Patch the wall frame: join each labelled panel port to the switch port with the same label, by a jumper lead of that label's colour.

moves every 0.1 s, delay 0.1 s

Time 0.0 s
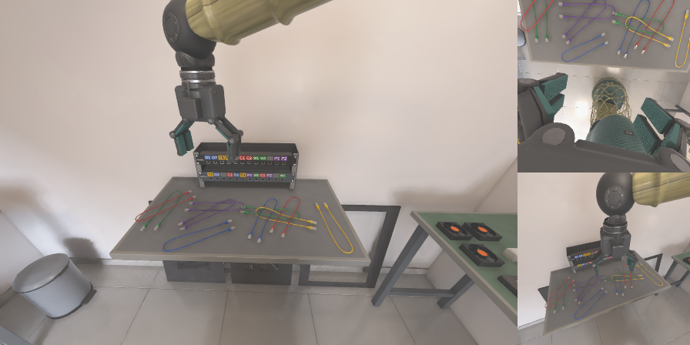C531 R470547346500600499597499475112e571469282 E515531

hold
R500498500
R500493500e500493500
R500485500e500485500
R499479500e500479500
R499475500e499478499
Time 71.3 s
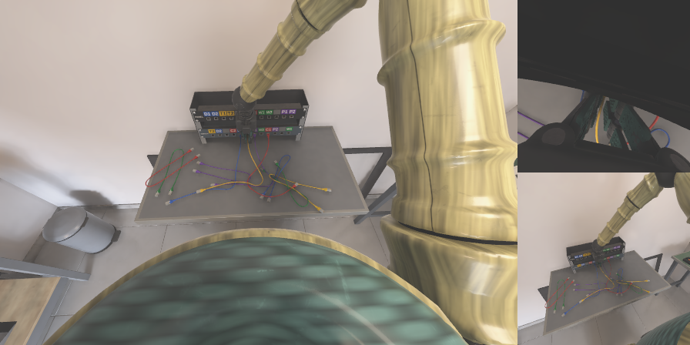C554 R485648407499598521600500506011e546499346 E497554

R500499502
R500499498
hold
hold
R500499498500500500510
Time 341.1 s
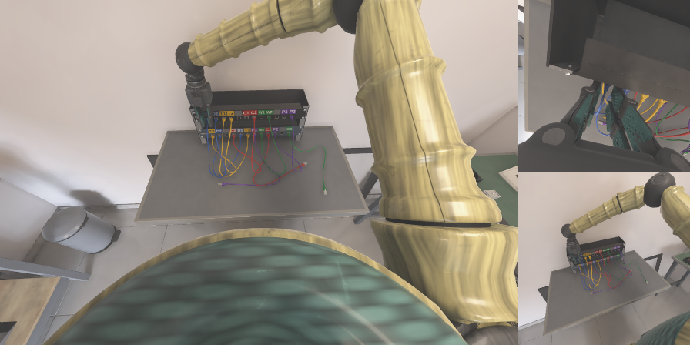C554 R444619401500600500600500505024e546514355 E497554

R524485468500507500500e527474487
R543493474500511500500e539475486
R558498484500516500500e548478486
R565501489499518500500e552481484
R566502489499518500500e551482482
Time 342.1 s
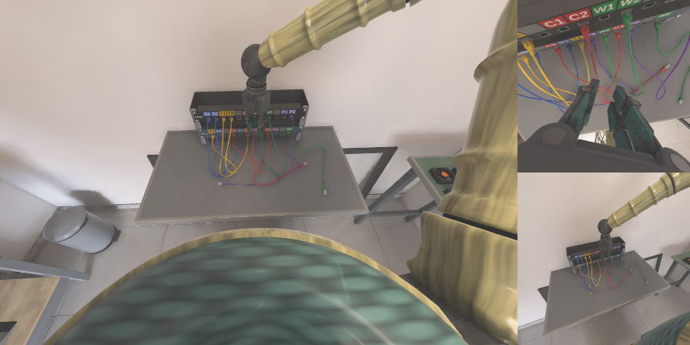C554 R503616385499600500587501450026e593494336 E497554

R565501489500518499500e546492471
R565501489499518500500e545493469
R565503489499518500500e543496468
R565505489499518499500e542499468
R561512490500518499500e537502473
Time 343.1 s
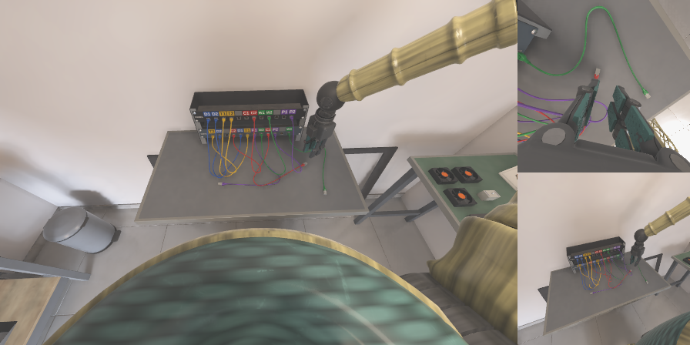C554 R552639377499600499551500414026e623497320 E497554

R492539502e479516527
R489526503e482511521
R488516504e485507516
R489508504e490504510
R492505503
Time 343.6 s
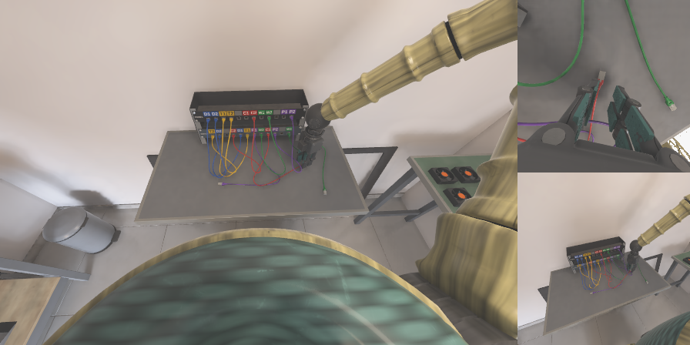C554 R548655378500600499549500413026e613505334 E497554

R494503502
R496502501
R497502501
hold
hold
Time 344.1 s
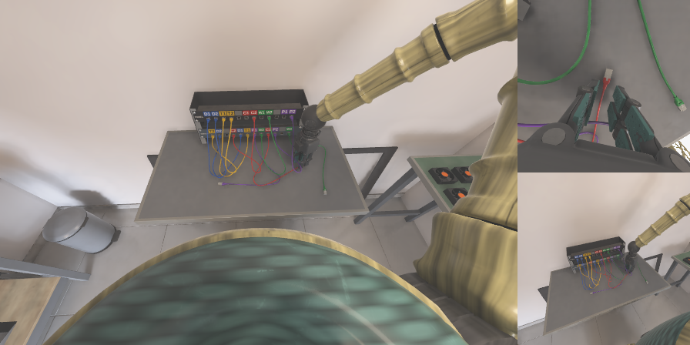C554 R545657379500600500549500413026e610506337 E497554

R500501500500500500493
R500507500
R500515501500499500500
R500518501501498500500e494512510
R499516501501498500500
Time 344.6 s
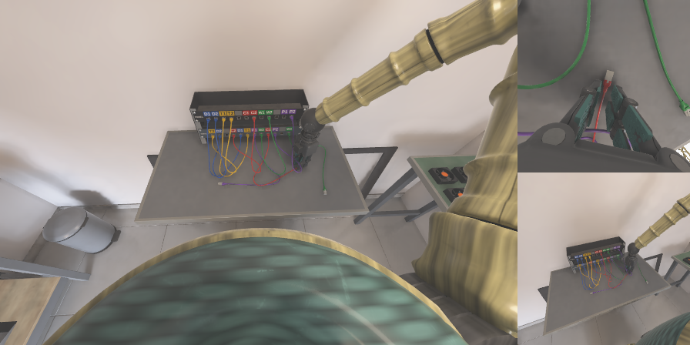C554 R546662380500600500550500414019e608509340 E497554

R499509500500499500500
hold
R500502500500500500481
hold
hold
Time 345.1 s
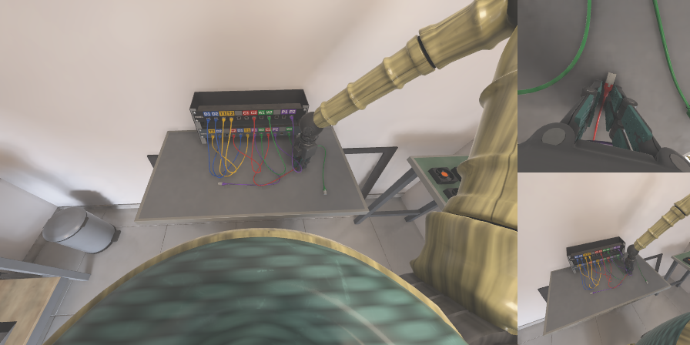C554 R545664380500600500551500414012e607510341 E497554

hold
hold
hold
R500489499
R500475499500499500500e511488486
R499457500e517479477
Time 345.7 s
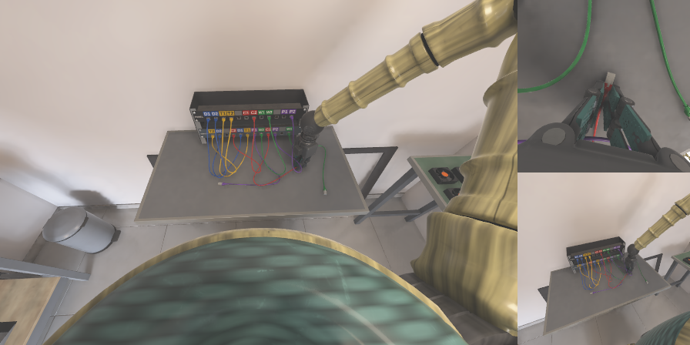C554 R545659380500600500552500414011e609508338 E497554

R499445499500499500500e517476472
R500437499500498500500e519473467
R498435498e518474465
R494437491500496499500e513474466
R486445481500492498500e505474470
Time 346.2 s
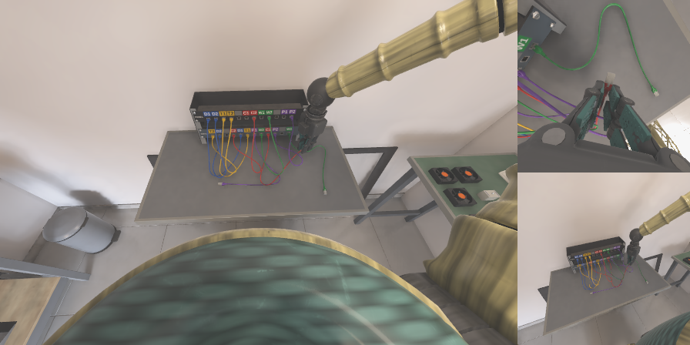C554 R544627378500600501555501416011e619493320 E497554

R475469465501488497500e492477483
R463493454502484497500e477480497
R451506459502480497500e461483511
R444507474503477497500e451489520
R442504502503478497500e452498527
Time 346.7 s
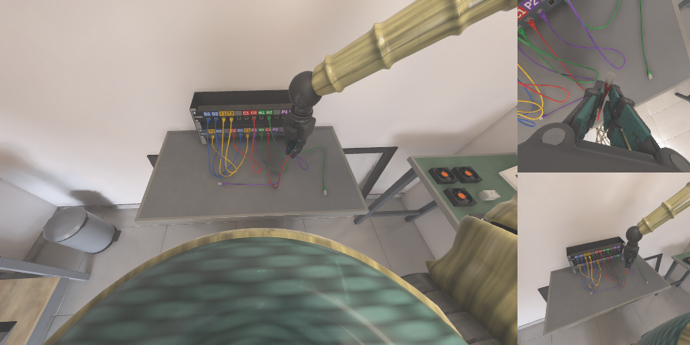C554 R524621360505600507578500438011e604483320 E497554

R444499527503479498500e456507530
R447496542503481499500e462512530
R450495547503482500500e466515528
R450494547504482500500e467516526
R452495546504483499500e468518525
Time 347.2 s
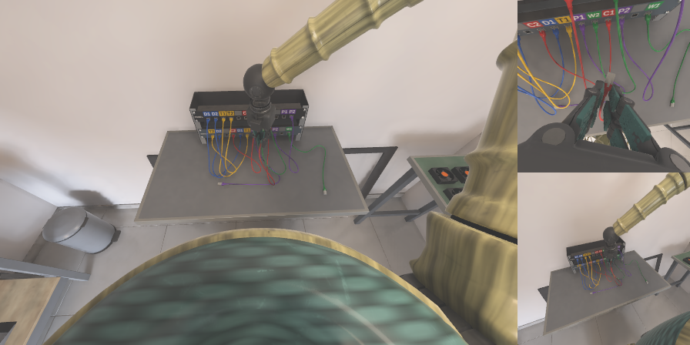C554 R496619379504599513595500469011e583489335 E497554

R462502543504486500500e473519523
R475510538503489500500e481520520
R488513530503492501500e489518515
R495512522502495501500e495514511
R499508515e498509507
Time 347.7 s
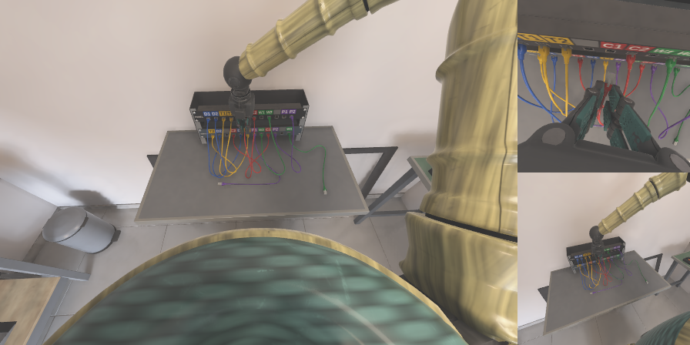C554 R484623396502598518599501486011e574497343 E497554

R499504511501499500500e498506505
R499501508
R500500505
R500500503
R500500502
